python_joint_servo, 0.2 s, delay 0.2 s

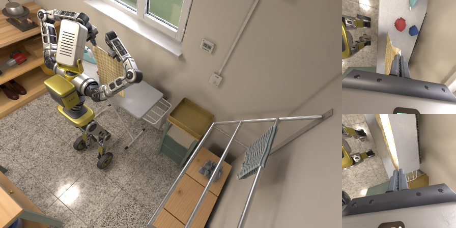R joints 148 41 -97 109 -52 100 -20, 326 -142 1300, 25 0 -97, 97 -1 25, 3. L joints 147 34 -97 106 -51 97 162, 328 107 1300, 25 0 -97, 97 -1 25, 3. Torso joints 462. Base. Camera -449 -926 2195, 56 20 -80, 55 -82 18
right.servo_j([2.575, 0.710, -1.691, 1.902, -0.905, 1.737, -0.343])
right.gripper.move(0.003)
left.servo_j([2.570, 0.599, -1.688, 1.856, -0.890, 1.693, 2.822])
left.gripper.move(0.003)
torso.move(0.462)
base.move(0.000, 0.000, 0.000)

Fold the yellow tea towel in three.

right.servo_j([2.428, 0.687, -1.754, 1.848, -1.072, 1.645, -0.420])
left.servo_j([2.435, 0.570, -1.764, 1.800, -1.047, 1.600, 2.745])
